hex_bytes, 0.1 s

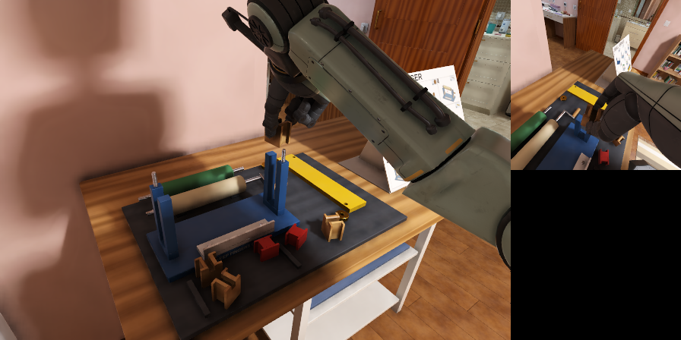R 53 233 559, -26 93 27, 74 1 68, 13, tips 19 34 148, 21 78 150, 9 54 76, -14 51 68. Base. Camera 474, 1 51 86, 100 -2 0

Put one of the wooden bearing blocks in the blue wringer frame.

81383584A7CA8008A4FFF800800800800800800800800800800800800800800800
